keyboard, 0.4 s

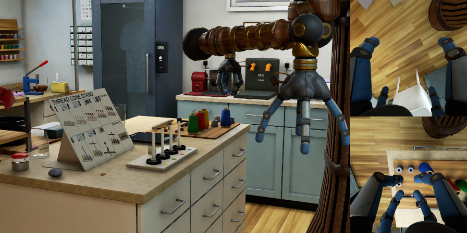R 296 325 2664, 0 100 -1, -92 -1 -38, 47, tips 0 -33 179, 33 0 179, 0 33 179, -33 0 179. L 335 277 1266, 0 100 0, 18 0 98, 195, tips 0 110 179, 110 0 179, 0 -110 179, -110 0 179. Base. Camera 1376, 0 17 99, 100 0 0

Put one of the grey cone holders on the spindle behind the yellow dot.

R> d18 f38 w40 x1
